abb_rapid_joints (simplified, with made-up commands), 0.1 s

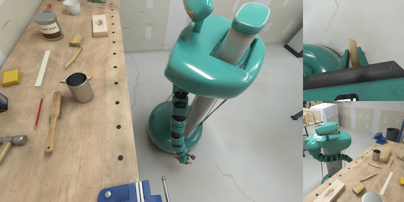R joints -95 27 -12 -10 43 -13 68, -245 297 251, -49 -12 -86, -27 96 2, 25. Torso joints 269. Camera -118 726 1406, 30 -51 -80, -82 -56 6
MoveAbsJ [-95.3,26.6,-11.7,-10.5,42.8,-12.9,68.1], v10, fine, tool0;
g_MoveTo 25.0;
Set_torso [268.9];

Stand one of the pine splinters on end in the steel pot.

MoveAbsJ [-95.8,26.4,-11.4,-10.3,42.4,-13.0,68.3], v200, fine, tool0;
g_MoveTo 20.1;
Set_torso [293.1];
